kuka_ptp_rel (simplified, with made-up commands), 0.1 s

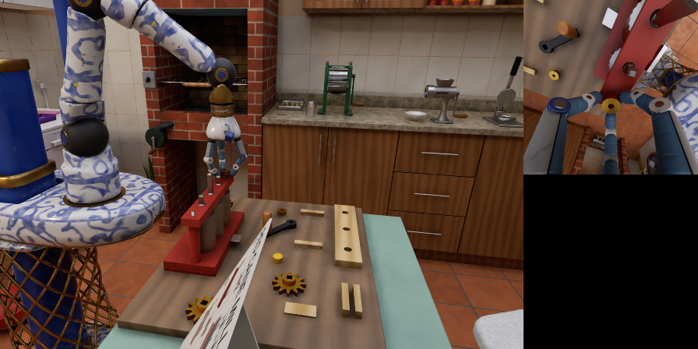R joints 30 10 45 120 -9 53 -158, 416 71 176, 1 1 -100, -100 5 -1, 32, tips 0 -24 146, 21 12 146, -21 12 146. Torso joints 525. Base. Camera 688 -783 496, -18 92 -35, 98 20 1

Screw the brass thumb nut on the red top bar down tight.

PTP_REL {A1 0.03, A2 -0.11, A3 -0.15, A4 -0.07, A5 0.11, A6 0.15, A7 0.46}
GRIP(29.6)
SET_thumb({thumb_x 0.0, thumb_y 2.2, thumb_z -0.1})
SET_index({index_x -2.1, index_y -1.1, index_z 0.0})
